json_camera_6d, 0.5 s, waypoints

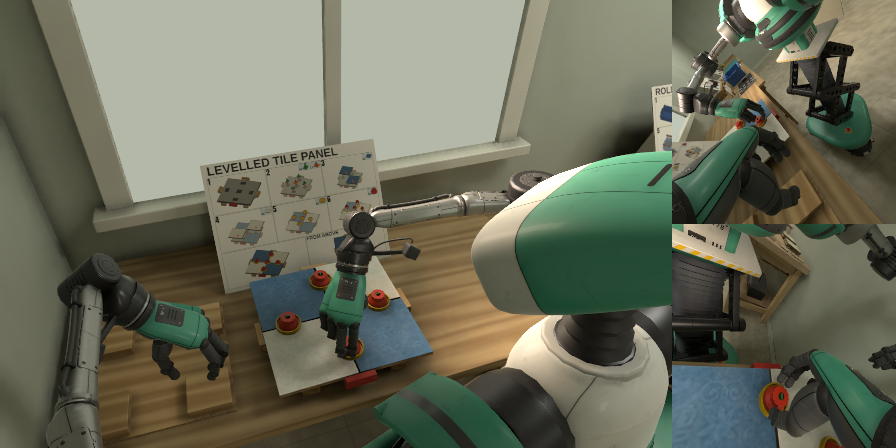R 29 219 898, 0 79 61, -26 59 -77, 36, tips 15 21 124, 24 72 125, 6 72 125, -10 40 66, -21 39 60. L -228 235 758, -1 80 60, -99 8 -11, 42, tips 15 -18 124, 24 -75 126, 6 -75 125, -10 -40 66, -21 -39 60. Base. Camera 798, 0 -80 -60
{"right": {"position": [0.029, 0.219, 0.898], "rotation": [0.966, 0.155, -0.207, -0.259, 0.587, -0.767], "gripper": 0.036, "thumb": [0.015, 0.021, 0.124], "index": [0.024, 0.072, 0.125], "middle": [0.006, 0.072, 0.125], "ring": [-0.010, 0.040, 0.066], "little": [-0.021, 0.039, 0.060]}, "left": {"position": [-0.228, 0.235, 0.758], "rotation": [0.136, 0.598, -0.790, -0.991, 0.075, -0.113], "gripper": 0.042, "thumb": [0.015, -0.018, 0.124], "index": [0.024, -0.075, 0.126], "middle": [0.006, -0.075, 0.125], "ring": [-0.010, -0.040, 0.066], "little": [-0.021, -0.039, 0.060]}, "base": [0.000, 0.000, 0.000]}

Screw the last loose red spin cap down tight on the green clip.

{"right": {"position": [0.029, 0.220, 0.897], "rotation": [0.991, -0.086, 0.097, 0.130, 0.599, -0.790], "gripper": 0.036, "thumb": [0.015, 0.021, 0.124], "index": [0.024, 0.072, 0.125], "middle": [0.006, 0.072, 0.125], "ring": [-0.010, 0.040, 0.066], "little": [-0.021, 0.039, 0.060]}, "left": {"position": [-0.228, 0.235, 0.758], "rotation": [0.134, 0.592, -0.795, -0.991, 0.079, -0.109], "gripper": 0.041, "thumb": [0.014, -0.018, 0.124], "index": [0.024, -0.075, 0.126], "middle": [0.006, -0.075, 0.125], "ring": [-0.010, -0.041, 0.066], "little": [-0.021, -0.039, 0.060]}, "base": [0.000, 0.000, 0.000]}
